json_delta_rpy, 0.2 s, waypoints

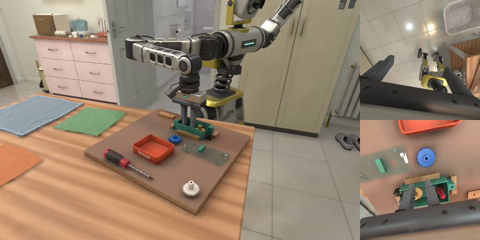R 216 -476 1014, 0 -1 -100, -96 -27 0, 23. L 386 265 1375, 0 0 -100, 0 -100 0, 110. Base. Camera 733 -957 1400, -67 57 -47, 65 76 0

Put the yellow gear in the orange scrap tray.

{"right": {"position": {"x": 9.1, "y": 38.3, "z": -3.0}, "rotation": {"roll": 0.3, "pitch": 0.1, "yaw": 0.1}}, "left": {"position": {"x": 0.7, "y": -0.6, "z": -0.2}}, "base": {"forward": -0.5, "left": 0.0, "turn_left": 0.0}}
